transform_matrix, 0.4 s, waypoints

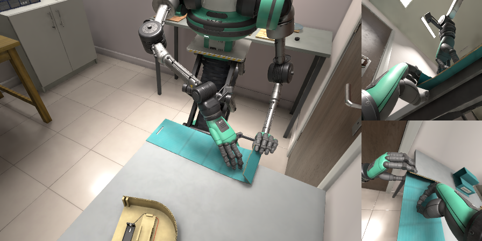R 514 190 816, -4 1 -100, 48 88 -1, 34, tips 18 44 122, 21 54 124, 6 131 118, -14 121 116, -31 111 98. L 485 300 811, 100 -4 5, 5 0 -100, 37, tips 15 -22 124, 21 -76 126, 4 -72 125, -12 -72 122, -27 -74 109. Base. Camera 1034 248 1405, -68 -29 -67, -40 92 1
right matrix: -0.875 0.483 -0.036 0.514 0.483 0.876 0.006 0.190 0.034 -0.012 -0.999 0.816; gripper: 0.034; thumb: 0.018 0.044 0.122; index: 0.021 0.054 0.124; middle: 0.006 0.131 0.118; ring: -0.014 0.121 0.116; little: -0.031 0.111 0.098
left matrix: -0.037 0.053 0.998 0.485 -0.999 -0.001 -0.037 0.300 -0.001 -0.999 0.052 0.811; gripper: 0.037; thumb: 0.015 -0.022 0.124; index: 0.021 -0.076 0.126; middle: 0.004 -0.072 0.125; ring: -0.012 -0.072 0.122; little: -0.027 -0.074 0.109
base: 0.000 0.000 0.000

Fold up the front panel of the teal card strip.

right matrix: -0.707 0.706 -0.045 0.514 0.707 0.708 0.010 0.188 0.039 -0.024 -0.999 0.808; gripper: 0.021; thumb: 0.018 0.053 0.118; index: 0.020 0.045 0.120; middle: 0.003 0.135 0.117; ring: -0.014 0.120 0.116; little: -0.032 0.112 0.097
left matrix: -0.070 0.058 0.996 0.486 -0.997 0.007 -0.071 0.288 -0.012 -0.998 0.057 0.800; gripper: 0.033; index: 0.022 -0.069 0.125; middle: 0.004 -0.071 0.125
